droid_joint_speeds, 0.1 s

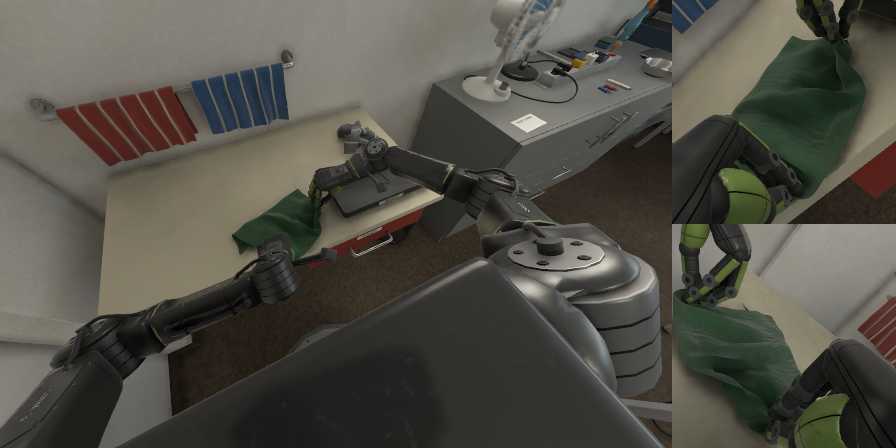R joints 42 48 -54 80 123 -57 -81, 484 -166 808, 7 42 -91, 14 90 42, 0, tips 13 38 125, 19 50 125, 5 51 127, -12 47 121, -28 49 110. L joints 45 17 -85 121 6 -101 83, 357 -22 797, 7 0 -100, -99 10 -7, 0, tips 11 -51 122, 22 -49 125, 4 -59 124, -13 -50 122, -28 -53 110. Torso joints 392. Base. Head -26 57. Camera 85 -32 1347, 48 -23 -84, -44 -90 0

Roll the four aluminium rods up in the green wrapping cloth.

[0.13, 0.04, -0.03, 0.07, -0.09, -0.05, 0.21, 1.00, 0.000, 0.000, 0.000, 0.000, 0.000, 0.000, 0.000, 0.000, 0.000, 0.000, 0.000, 0.000, 0.000, 0.000, 0.000, 0.15, 0.02, 0.22, 0.08, 0.38, -0.09, -0.24, 1.00, 0.000, 0.000, 0.000, 0.000, 0.000, 0.000, 0.000, 0.000, 0.000, 0.000, 0.000, 0.000, 0.000, 0.000, 0.000, 0.000, 0.000, 0.000, 0.00, 0.00, 0.00]
